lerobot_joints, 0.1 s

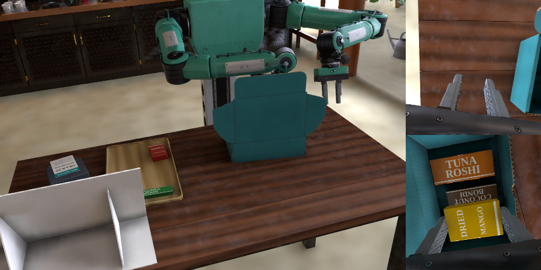R joints 81 5 -83 79 77 -106 167, 591 44 123, -1 -21 -98, -100 8 0, 79. L joints 79 58 -80 115 69 -81 52, 590 274 148, 34 -3 -94, -9 -100 0, 35. Torso joints 587. Base. Camera 1793 -383 749, -87 13 -48, 18 98 -7
{"right_j1.pos": 80.8, "right_j2.pos": 4.7, "right_j3.pos": -83.1, "right_j4.pos": 79.2, "right_j5.pos": 76.9, "right_j6.pos": -105.9, "right_j7.pos": 167.5, "right_grip.pos": 72, "left_j1.pos": 79.5, "left_j2.pos": 57.8, "left_j3.pos": -80.3, "left_j4.pos": 115.4, "left_j5.pos": 69.3, "left_j6.pos": -80.6, "left_j7.pos": 52.5, "left_grip.pos": 32, "t1.pos": 586.7, "forward.pos": 0.0, "left.pos": 0.0, "turn_left.pos": 0.0}

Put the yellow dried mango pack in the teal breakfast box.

{"right_j1.pos": 79.0, "right_j2.pos": -0.4, "right_j3.pos": -85.2, "right_j4.pos": 72.0, "right_j5.pos": 74.7, "right_j6.pos": -102.3, "right_j7.pos": 167.1, "right_grip.pos": 66, "left_j1.pos": 79.6, "left_j2.pos": 57.6, "left_j3.pos": -80.2, "left_j4.pos": 115.4, "left_j5.pos": 69.5, "left_j6.pos": -80.8, "left_j7.pos": 52.5, "left_grip.pos": 32, "t1.pos": 585.4, "forward.pos": -0.1, "left.pos": -0.1, "turn_left.pos": 0.0}
